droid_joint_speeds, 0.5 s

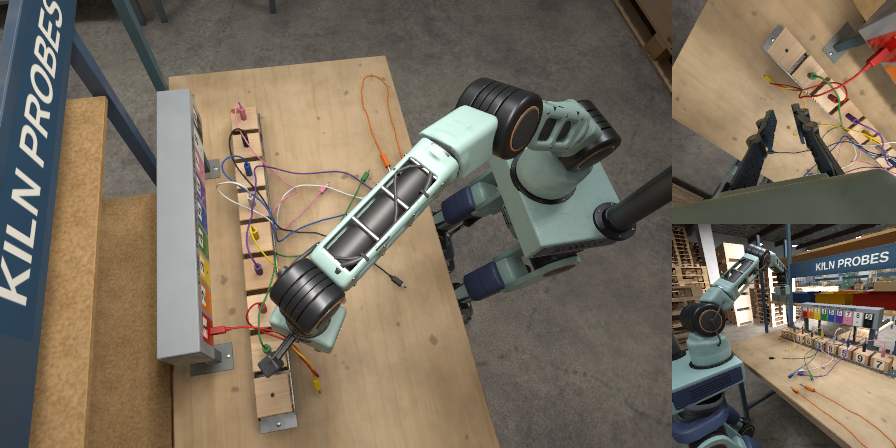R joints -12 50 29 54 -23 80 -22, 609 277 240, 1 1 -100, 85 -53 1, 30. Torso joints 383. Base. Camera 614 405 1008, -11 -40 -91, -98 17 4

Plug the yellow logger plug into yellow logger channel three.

[-0.18, -0.35, -0.33, 0.63, 0.14, -0.61, 1.53, 0.78, 0.000, 0.000, 0.000, 0.000]
